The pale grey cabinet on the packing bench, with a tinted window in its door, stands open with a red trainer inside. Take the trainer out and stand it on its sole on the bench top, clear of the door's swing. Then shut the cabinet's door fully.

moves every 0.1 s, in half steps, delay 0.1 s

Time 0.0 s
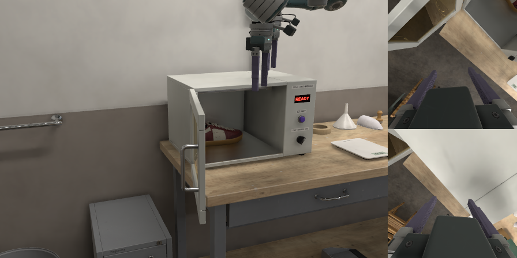C516 R570539587500600500544500590080e625477596 L549545517500600500544500590080e541486462

hold
R497500499501500502500 L499500498
R493498494502500506495 L497500497503502501500
R485496488504498511500 L493500494506508504500
R474492482507498519495 L491500488507512508500
R463490475510496528500 L487500481511518511500
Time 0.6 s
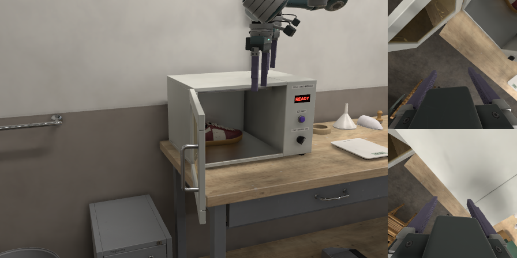C516 R569539586497600501544500590075e626477595 L548545516499600502545499589080e540486460

R454488468513496534495 L483500478516522513500
R448488464515496539500 L480500475518524515500
R446486463515496539494 L479498473519526516500
R447484462515496541500 L479498473517528517500
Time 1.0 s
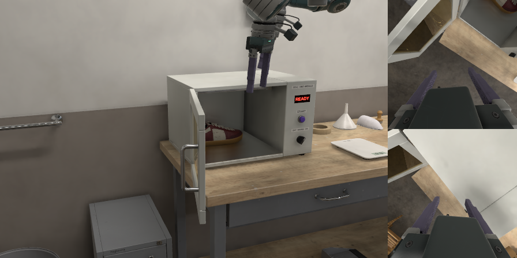C516 R560536580474596510541501591061e628480593 L545545512491599513558495581080e539484448

R447482462515494541495 L479498473517528517500
R449480461515494541500 L479498473519528516500
R447480460515494541495 L479498472520528518500
R447478460515496541500 L479498472520528518500
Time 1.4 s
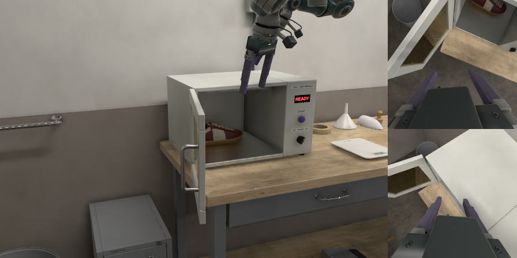C516 R550533573450585518537502593050e629485588 L541544507484595527573493568080e540480435

R447480462517496541495 L481498473519526516500
R447480462517496541500 L479496473519526516500
R449478461515496541494 L482496475519528516500
R449476461515496541500 L481496473520528518500
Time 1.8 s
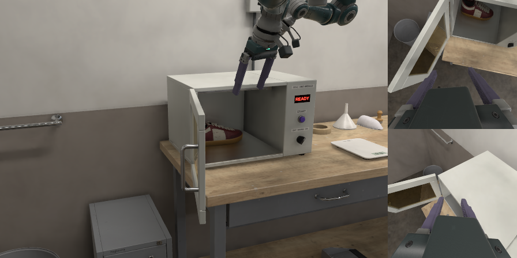C516 R540529566430567525534502594040e629492580 L537544502480589541584494554080e542473423

R452476462515496541497 L482496475519526516500
R454478464516494537500e492522462 L485496476516524515500
R462482467514496533500e492516467 L486496480515520512500
R471484474510496526500 L490498485510514509500
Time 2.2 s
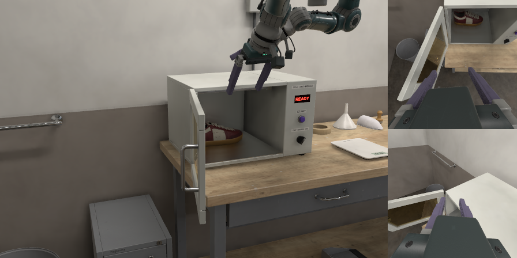C516 R531525559415545528531501595035e628496572 L534543497479581555592498538080e545466415

R480490482506498517500 L494500489507510506500
R490494491503498509500
L497500499503502501500
hold
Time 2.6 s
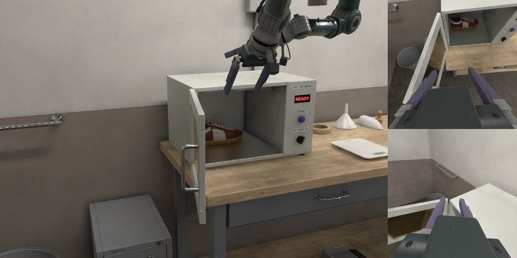C516 R528523556410534528530500595035e627497570 L533543495480578559595500533080e546465414

R500500500
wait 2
R500504500 L500504500
R500512500e500512500 L500510500e498510501
R500522500e500524500 L500520500e498520501
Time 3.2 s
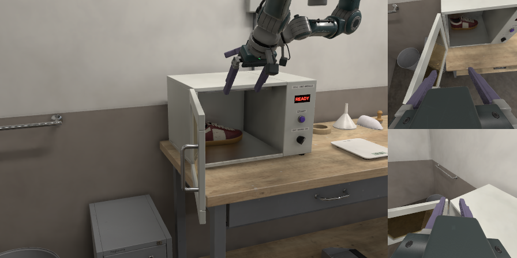C516 R528524556410534528530500595035e628497570 L533543495480578560595500533080e546465414

R500530500e501534502 L500528500e497530499
R500536500e501538502 L500536500e500536500
R500544500e500542500 L500544500e500544500
R500552500e499546498 L500554500e501550502
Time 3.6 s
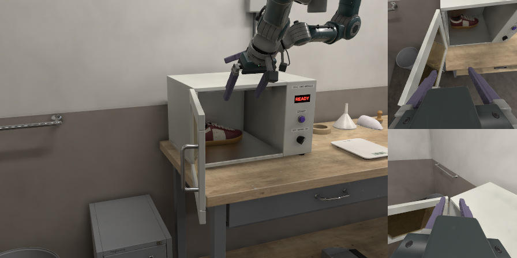C516 R528530556410534528530500595035e627504570 L533549495480578560595500533080e546472414

R500556500e501548497 L500556500e501552502
R500554500e501548497 L500556500e501552502
R500550500e500548500 L502548499e500548500
R500548500e500548500 L500548500e500548500
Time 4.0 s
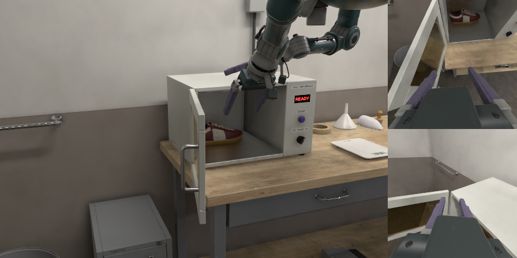C516 R528540556410534528530500595035e628513569 L533559495480578560595500533080e546481414

R500550500e500548500 L500548500e500548500
R500548500e500548500 L500550500e500548500
R500546500e500548500 L500546500e500548500
R500548500e500548500 L500548500e500548500
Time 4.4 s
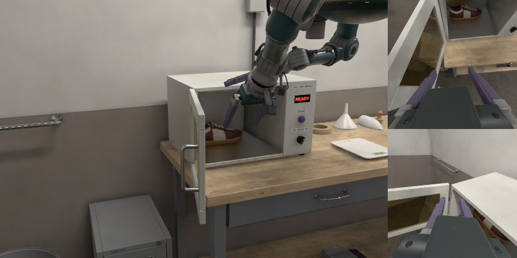C516 R528548556410534528530500595035e628520569 L533567495480578560595500533080e546488415

R500546500e500548500 L500546500e500546500
R500550500e500548500 L502550499e500548500
R500548500e500548500 L500548500e500548500
R500548500e501548502 L500546500e500548500
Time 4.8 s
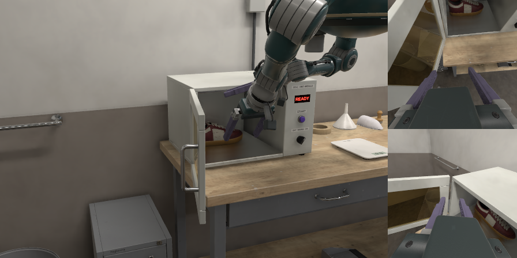C516 R528558555410534528530500595035e628531569 L533577495480578560595500533080e546499415

R500548500e500548500 L500548500e500548500
R500548500e500548500 L500548500e500548500
R500548500e500548500 L500548500e500548500
R500546500e501548502 L500546500e500546500
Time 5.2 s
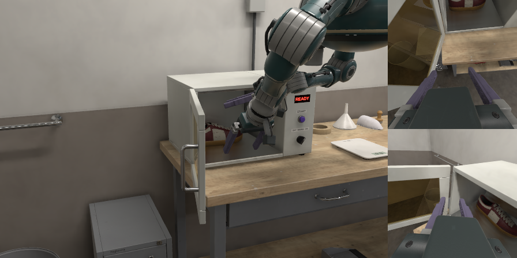C516 R528566555410534528530500595035e628538569 L533585495480578560595500533080e546506415

R500548500e500548500 L500548500e500548500
R500548500e500548500 L500548500e500548500
R500546500e500548500 L500546500e500548500
R500546500e500548500 L500546500e500546500
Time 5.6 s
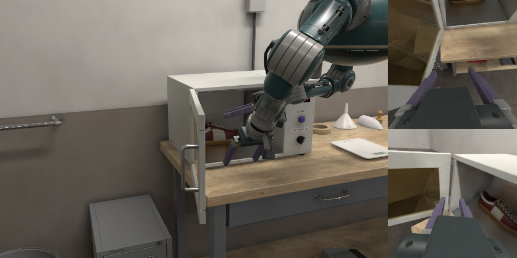C516 R528576556410534528530500595035e627549569 L533595495480578560595500533080e546517414

R500548500e500548500 L497548499e500548500
R500550500e500548500 L500550500e500550500
R500548500e500548500 L500548500e500548500
R500548500e500548500 L500548500e500548500
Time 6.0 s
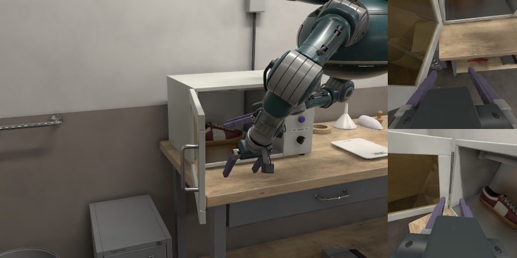C516 R528585555410534528530500595035e627558569 L533604495480578560595500533080e546526414

R500546500e501548502 L500546500e500546500
R500546500e501548502 L500546500e500548500
R500550500e500548500 L500548500e500550500
R500550500e502548499 L500550500e500550500
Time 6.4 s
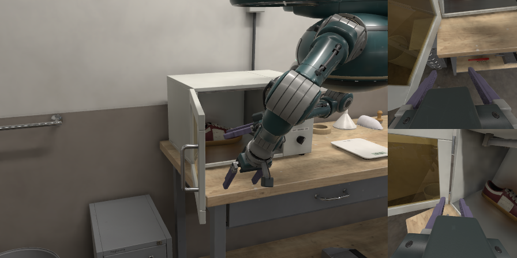C516 R528592555410534528530500595035e627565569 L533612495480578560595500533080e546533414

R500548500e502548499 L500548500e500548500
R500546500e500548500 L500546500e500546500
R500544500e501548502 L500544500e499546498
R500538500e500548504 L500538500e499542498
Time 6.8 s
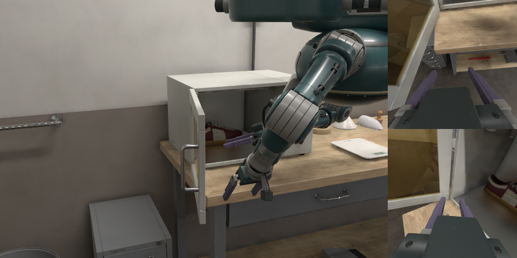C516 R528601555410534528530500595035e628574569 L533621495480578560595500533080e546542414

R500530500e500540504 L500530500e499534496
R500522500e499528503 L500522500e499524498
R500512500e500512500 L500512500e500512500
hold
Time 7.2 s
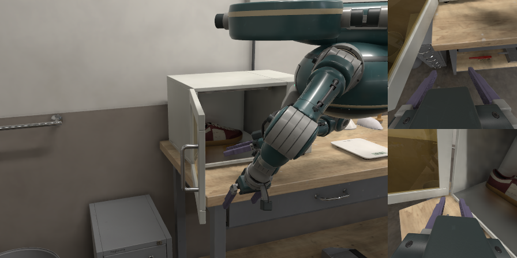C516 R528608555410534528530500595035e627582570 L533627495480578560595500533080e546549414

hold
hold
R495498508500502500500
R489494521500508500500
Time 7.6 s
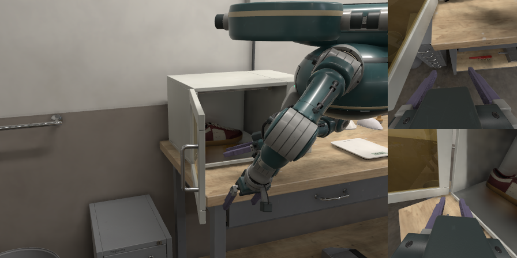C516 R528608556410534528530500595035e627582570 L533627495480578560595500533080e546549414

R478488544499516498500
R469482565499524496500
R457474586497530497500
R448470602497536497500
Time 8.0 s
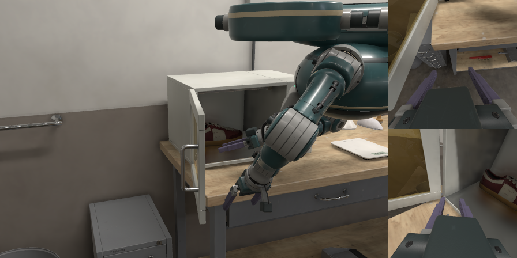C516 R523605567416536540543500590035e622582570 L533627495480578560595500533080e546549414

R445466610497540497500
R444466613498542494500e416486497
R447466609498542494500e412478499
R447470609499540496500e410470499
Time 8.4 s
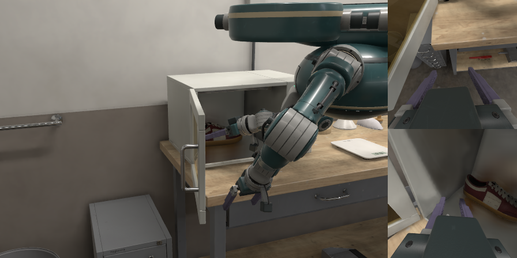C516 R512599587429539559564500577035e607580569 L533627495479578560595500533080e546549414

R449478598497532497500
R451490586497522499500
R454502571499512498500
R454510560
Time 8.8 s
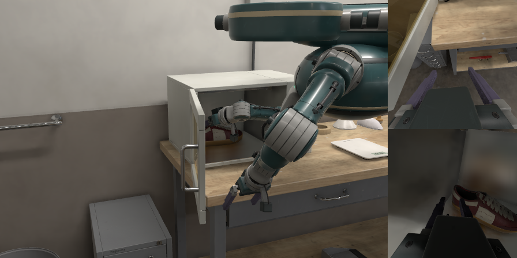C516 R504596603440540569576500565035e596575569 L533627495479578560595500533080e546549414

R465510543
R476508528
R488506513
hold
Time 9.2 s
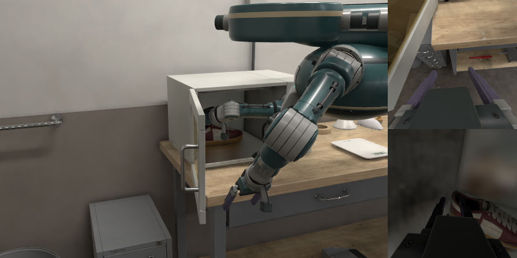C516 R498598611441541570577500564035e589569569 L533627495480578560595500533080e546549414

hold
hold
R496506508
R493510515
R486514526503498501500
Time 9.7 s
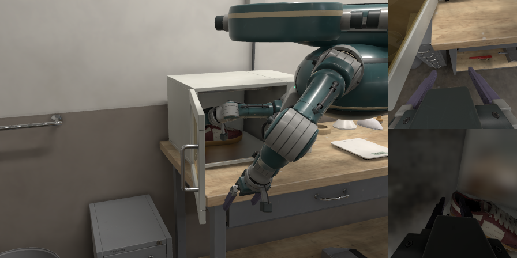C516 R497598612441541570576500565035e588569569 L533627495480578560595500533080e546549414

R483516530
R481518530
R481518524500498500500
R484516519
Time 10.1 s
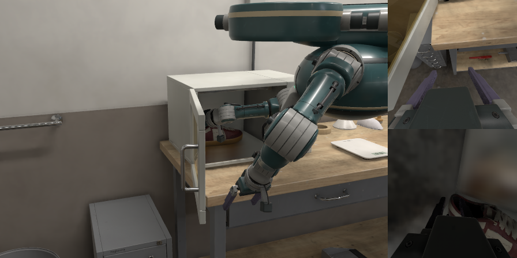C516 R494602617440539570576500565035e583565569 L533627495479578560595500533080e546549414

R488514513
R494508507
hold
hold
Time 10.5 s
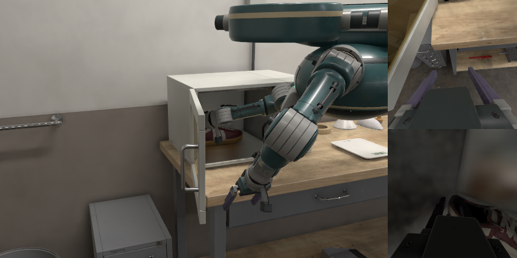C516 R492603619440539569575499566035e580562568 L533627495480578560595500533080e546549414

R500502500500500500465
hold
hold
hold
hold
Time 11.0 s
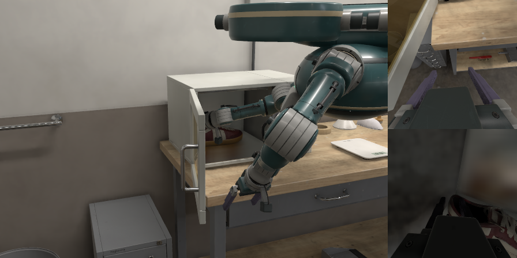C516 R493604619440539569575499566030e580562567 L533627495480578560595500533080e546549414

hold
R500500500
hold
hold
hold
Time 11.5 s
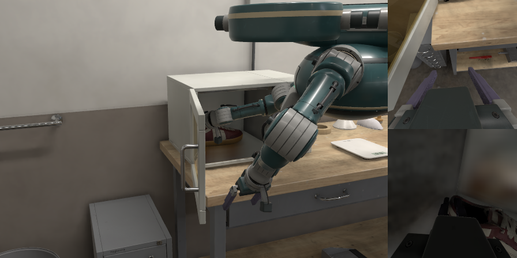C516 R492603619440539569575500566016e580562568 L533627495480578560595500533080e546549414

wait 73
R505500492
R513498482500498500500
R523498466500494500500
R534498453500492500500
